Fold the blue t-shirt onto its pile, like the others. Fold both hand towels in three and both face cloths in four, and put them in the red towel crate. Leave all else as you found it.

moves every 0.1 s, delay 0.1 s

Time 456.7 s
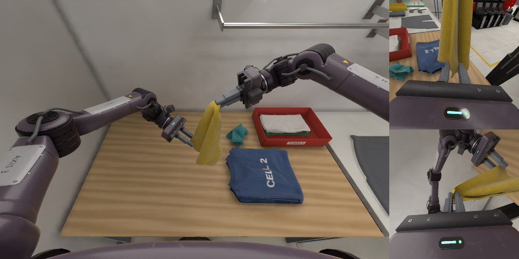C550 R517577338409531471529595509006e613551282 L501632340581541457453500412020e418569302 E500550

L499499497500500500495
hold
L499499498500500500497
hold
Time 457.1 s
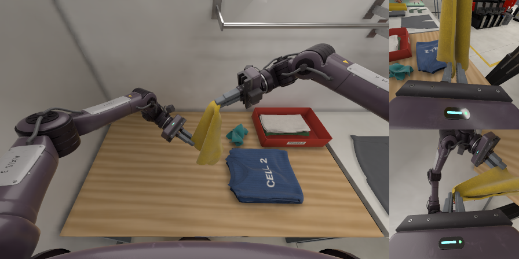C550 R517577338409531471529595509006e613551281 L501632340581541457453500412010e418569302 E500550

L500499498501500500497
hold
hold
hold
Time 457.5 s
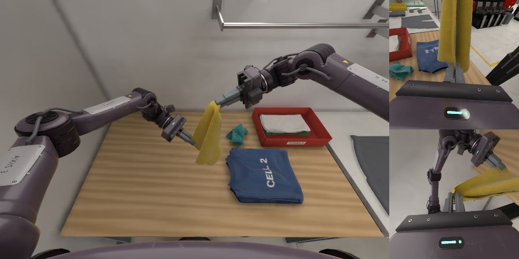C550 R517577338409531471529595509006e613551281 L501632340581541457453500412003e418569302 E500550

hold
L499500498500500500505
hold
hold
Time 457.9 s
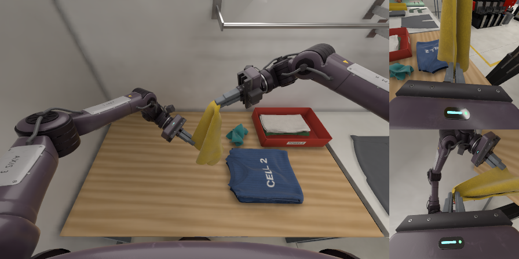C550 R517577338409531471529595509006e613551282 L501632340580541457453500412003e418569302 E500550

hold
hold
hold
hold
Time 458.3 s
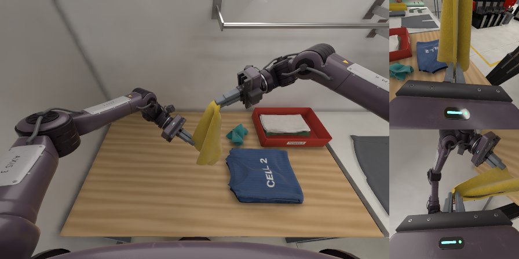C550 R517577338409531471529595509006e613551281 L501632341580541457453500412003e418569302 E500550

hold
hold
hold
hold
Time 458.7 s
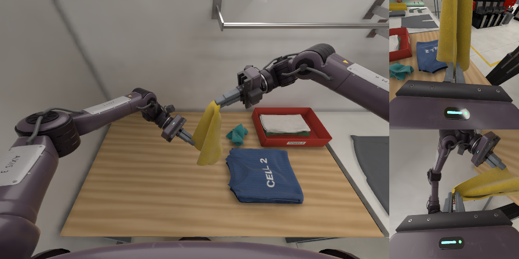C550 R517577338409531471529595509006e613551281 L501632341580541457453500412003e418569302 E500550

hold
hold
hold
hold
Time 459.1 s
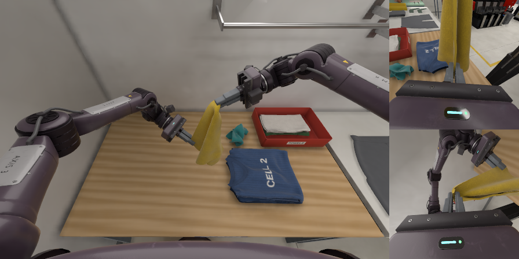C550 R517577338409531471529595509006e613551281 L501632341580541457453500412003e418569302 E500550

hold
hold
hold
L499499497500500500490
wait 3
L500499498
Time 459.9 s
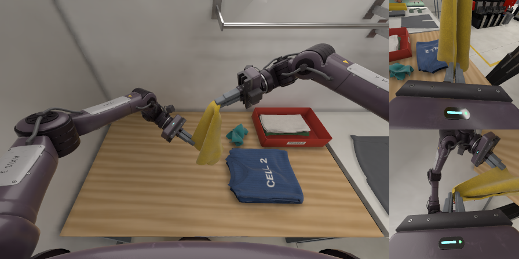C550 R517577338409531471529595509006e613551282 L501632340580541457453500412003e418569302 E500550

hold
hold
hold
hold
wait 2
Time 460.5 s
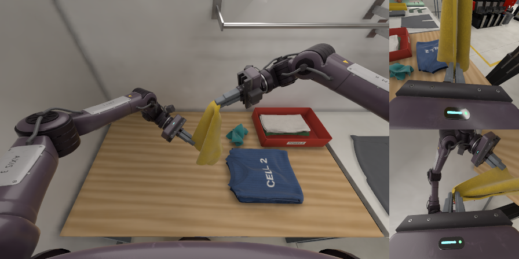C550 R517577338409531471529595509006e613551281 L501632340580541457453500412003e418569302 E500550

hold
hold
hold
hold
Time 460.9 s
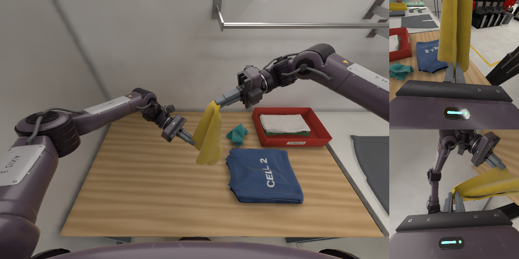C550 R517577338409531471529595509006e613551281 L501632340580541457453500412003e418569302 E500550

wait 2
R500501499504499500500 L495499498501499501500
R500502500508497499500 L491498499502497503500
R500503500510497499500 L489498499503497504500
R500503500510497499500 L489498499503497503500
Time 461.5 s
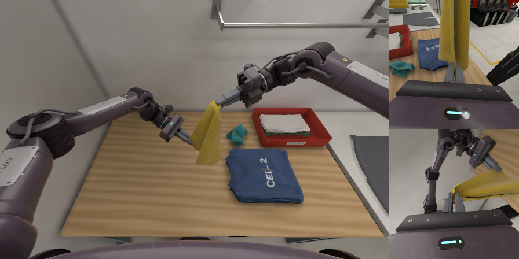C550 R517578338410534471530594517005e613550282 L498632341580544460455501411003e415569301 E500550

R501504500510497498500 L489498499503496504500
R501504501511497498500 L489499500503496504500
R501506501511497498500 L489499500504496504500
R501506501511496499500 L489498500504496504500
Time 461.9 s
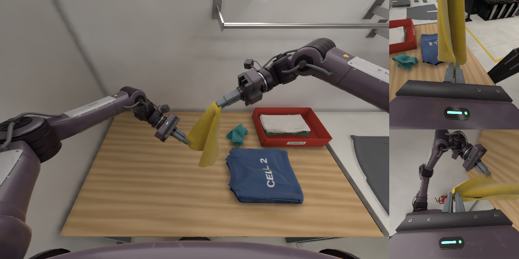C550 R518580339412540473531589534005e613546282 L494632341579551467460503408003e408569298 E500550

R501506501512496499500 L489498501504496505500
R501507501512497498500 L489498501504496505500
R502507501513497498500 L489498500504496505500
R502507501513496498500 L489498500504495505500
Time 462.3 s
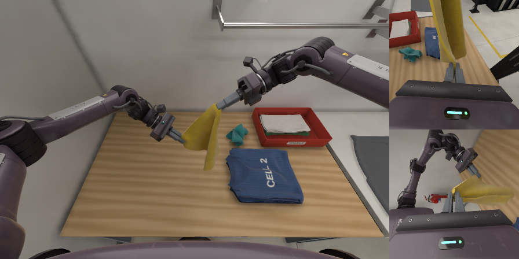C550 R519583341415547476531581551005e612544282 L489631342577559475465505406003e402568294 E500550

R502508502513496498500 L489497501504495505500
R501509502513496499500 L489497501504495505500
R501510502513496498500 L489497502504495505500
R501509502513496498500 L490497502504495505500
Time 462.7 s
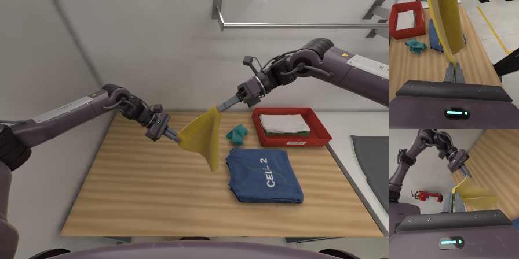C550 R520587342417553481529568567005e612542282 L484630344574566484472509404003e396566290 E500550

R501510502514496498500 L490497501505495505500
R502510502514496499500 L490498501505495505500
R502510501514496499500 L491498501504495506500
R502511502514496498500 L492497501504495507500
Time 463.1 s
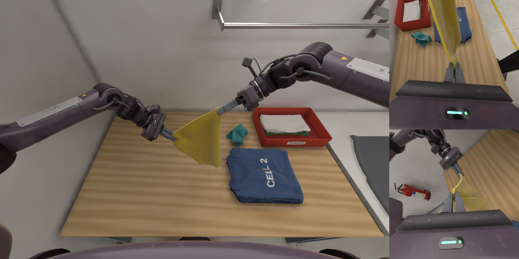C550 R520592344420559488525551582005e613541281 L480630345569572495478513403003e392565286 E500550

R502512503514497498500 L492497502505495507500
R502512502513497498500 L491497502505495507500
R502513502513496498500 L491497502505495507500
R501513502514496499500 L492497502504495508500
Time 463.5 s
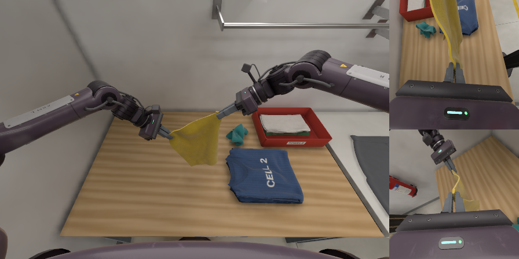C550 R521598346422563496522532592005e614541279 L476628346561579505484518403003e389563284 E500550

R501514502513496499500 L493497501504495508500
R502514502513496498500 L493497501505494507500
R502515502513496498500 L493497502505494507500
R501515502513496498500 L494496502504495507500
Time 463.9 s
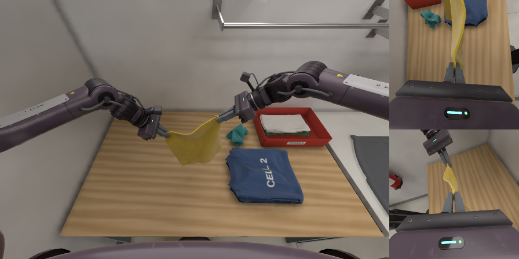C550 R522604347424565504516512598005e615543278 L473627348550585515490523403003e387561282 E500550

R501515503513497499500 L494497502504496507500
R501515503513497499500 L494497502504495507500
R502515502512497498500e499503501 L495497502504495506500
R502514502511497498500e499500502 L495497502504496506500
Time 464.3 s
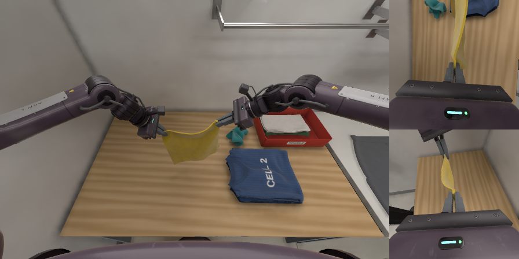C550 R522612349425565513511493599005e617545277 L470626349540589523494528404003e387560283 E500550

R501515502511497499500 L495497501504496506500
R500515502511496499500 L495496501504495506500
R501515501511497499500 L495496502504495506500
R501513502511497499500 L496496502504496506500
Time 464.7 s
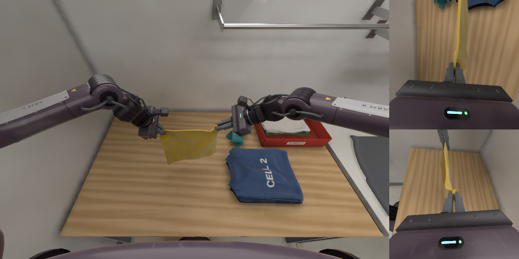C550 R523619351426564520505476597005e617547277 L468626350530590531498533406003e388559284 E500550

R501514501509497499500 L497497501504497505500
R500512501508498499500 L497498501503497504500
R500507500505499499500 L498498500502498503500
hold
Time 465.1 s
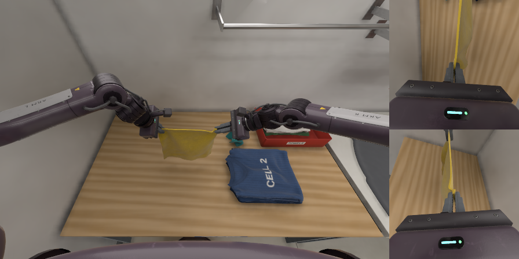C550 R523625351426562525501463593005e617549277 L467625352522591537500538407003e389558286 E500550

hold
hold
hold
hold
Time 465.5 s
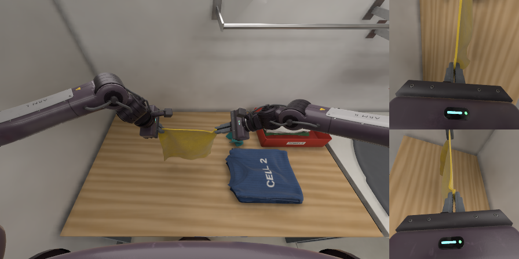C550 R523625352426562525501463593005e617550277 L467625352521591537499538407003e390557286 E500550

R500499499
hold
hold
hold
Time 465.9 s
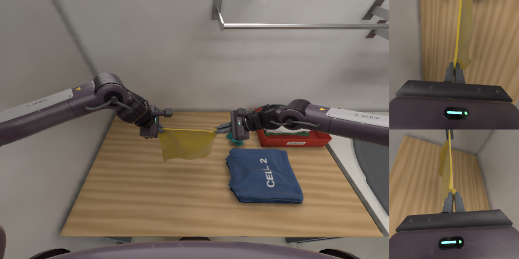C550 R523625352426562525501463593005e617550277 L467625352521591537499538407003e390557286 E500550

hold
hold
hold
hold
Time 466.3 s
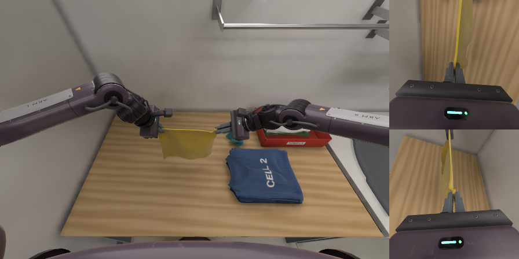C550 R523625352426562525501463593005e617550277 L467625352521591537499538407003e390557286 E500550

hold
hold
hold
hold
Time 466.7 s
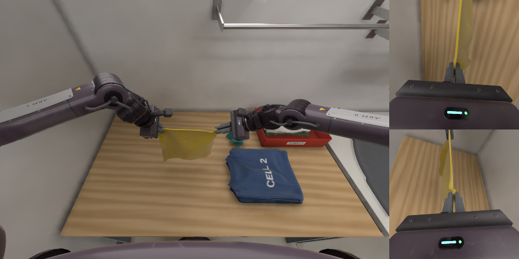C550 R523625352426562525501463593005e617550277 L467625352521591537499538407003e390557286 E500550

hold
hold
hold
hold
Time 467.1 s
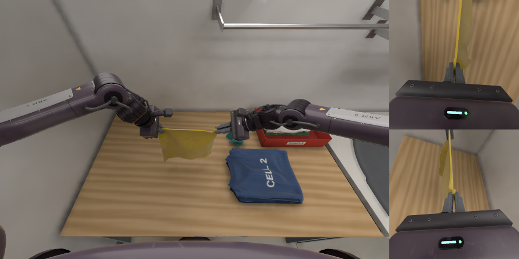C550 R523625352426562525501463593005e617550277 L467625352521591537499538407003e390557286 E500550

hold
hold
hold
hold
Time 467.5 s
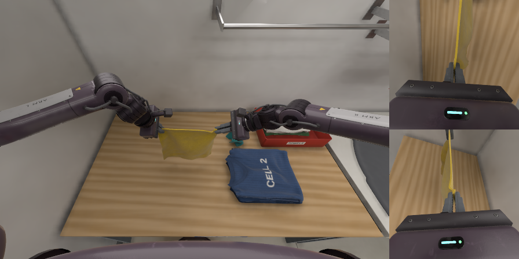C550 R523625352426562525501463593005e617550277 L467625352521591537499538407003e390557286 E500550

hold
hold
hold
hold
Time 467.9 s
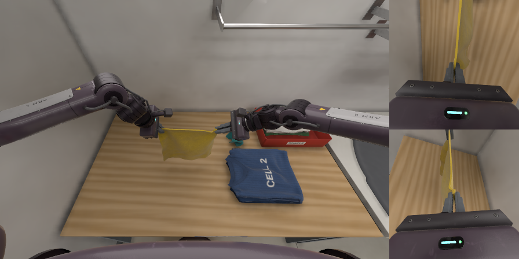C550 R523625352426562525501463593005e617550277 L467625352521591537499538407003e390557286 E500550

hold
hold
hold
hold
hold
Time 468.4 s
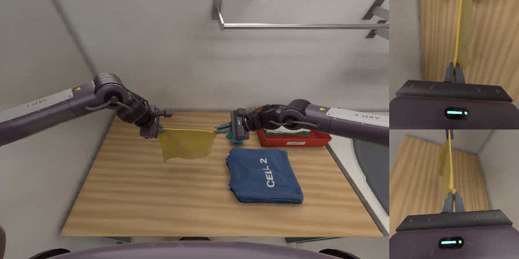C550 R523625352426562525501463593005e617550277 L467625352521591537499538407003e390557286 E500550

hold
hold
hold
hold
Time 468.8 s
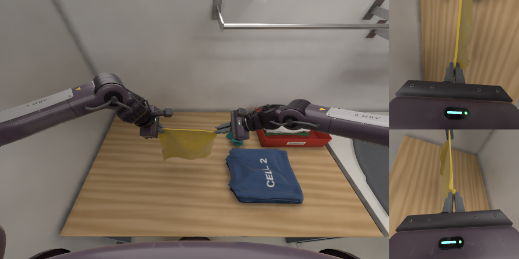C550 R523625352426562525501463593005e617550277 L467625352521591537499538407003e390557286 E500550

hold
R498500499 L498500498
R490503498501500499500 L490504498
R481507497502501498500 L481508497501499501500
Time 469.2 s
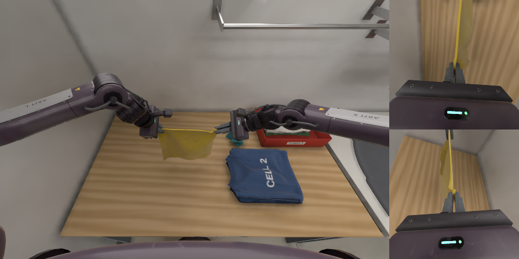C550 R522625352426562525501463593005e617550277 L466625351521591537499538407003e389557286 E500550

R477510495 L476511495
R477512493501501498500 L476512493502499501500
R481512492502501498500 L480513492502499501500
R487514491502501498500 L486514491502499501500
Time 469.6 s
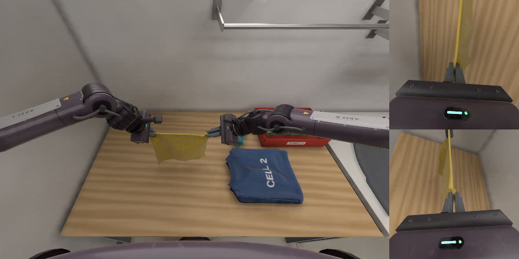C550 R513630350428564528501461592005e613552282 L456630350519590539500540408003e385559279 E500550

R494516489501501498500 L493515489501499502500
R499517487500501498500 L499517487
R501519483499501498500 L501519484499500501500
R501521479 L501520480499500501500
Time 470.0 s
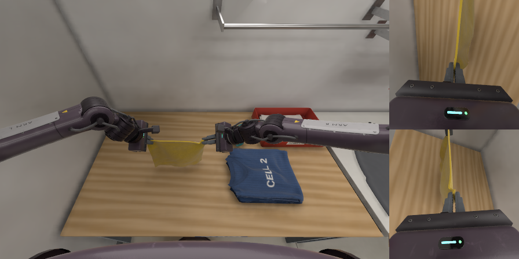C550 R510638345430566529501460592005e611555284 L454638345517590539500540408003e382561275 E500550

R500521477499500498500 L500520477499499501500
R500521476499501498500 L500521475499499501500e500504497
R500520475498501498500e498507501 L500521475498500501500
R501521476497501498500e498504502 L500520476498500501500
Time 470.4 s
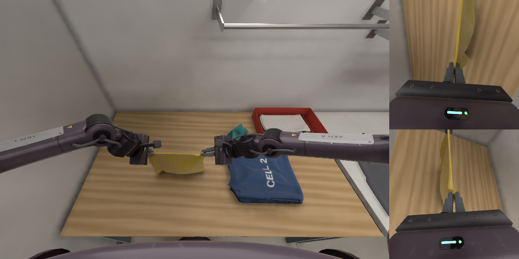C550 R510648335433568528501462593005e612558283 L454647335515592537500538407003e381563273 E500550

R501520478497501498500 L500520477497499502500
R500520476497500498500 L500520477497499502500
R500519476497500498500 L501520476497500501500
R500518477497501498500 L501519476497500501500
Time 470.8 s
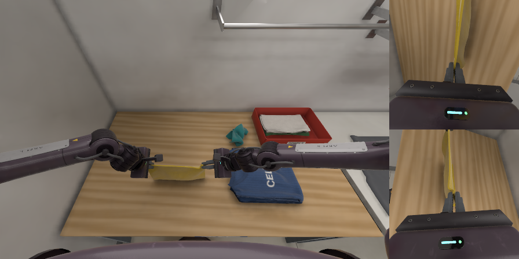C550 R510657326435572525500467594005e611561283 L453657325512593533499534406003e380566271 E500550

R500518476497501498500 L500518477497499501500
R501518476497500498500 L500518477496499501500
R501518477497500498500 L500517477496500501500
R500517478497501498500 L500516478497500501500
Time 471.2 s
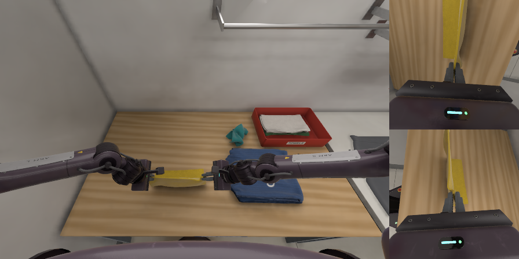C550 R510665316437575522500471596005e611565283 L454665316511595528500528404003e380569270 E500550

R500516479497501498500 L500516478497499501500
R500515479497500498500 L500515478497499501500
R501514479497500499500 L500514479497500501500
R501513480497501499500 L501513480497500501500
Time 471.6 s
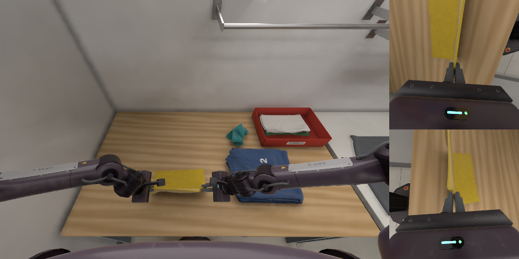C550 R510672307440577519500476597005e610570283 L453672306509597524500524403003e381572269 E500550

R501512481498501498500 L501512482498500501500e504504503
R500510484498500499500 L500511483498500501500
R500506490 L500506490
R500502496
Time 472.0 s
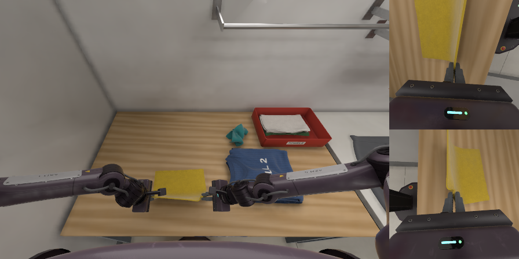C550 R510677300441579517500479598005e609573282 L453677299507598521499521402003e381574269 E500550

hold
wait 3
R501499499
L501500499
hold
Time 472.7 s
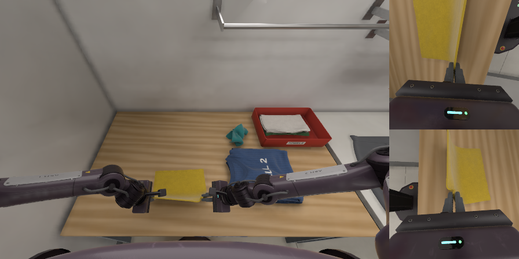C550 R510678299441579517500479598005e609574282 L454677299507598521499521402003e381574269 E500550

hold
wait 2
L500499499 E500504
E500521
E500541
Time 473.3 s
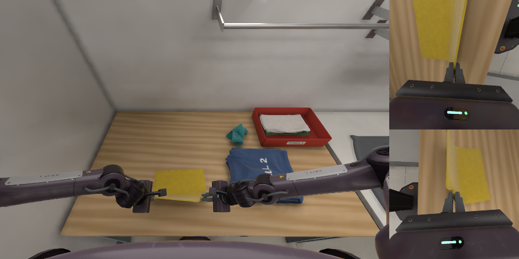C550 R510677299441579517500479598005e609573282 L454678299507598521499521402003e381574269 E500550

E500549
E500538
hold
hold
